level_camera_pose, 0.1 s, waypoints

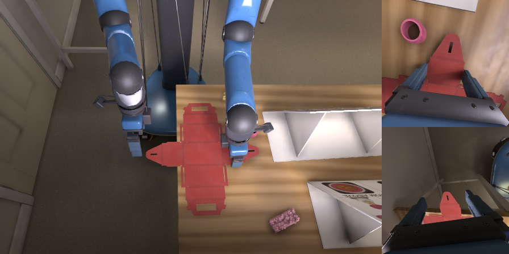R -120 663 278, 1 96 -27, -4 27 96, 94. L 184 729 269, 14 99 0, 4 0 -100, 84. Base. Camera 746, 5 90 44, 100 -6 0
R470666320501596473496527596094 L546682317514599500504500400084 B500500500

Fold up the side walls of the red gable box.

L544681321529596501504500400070 B499500500
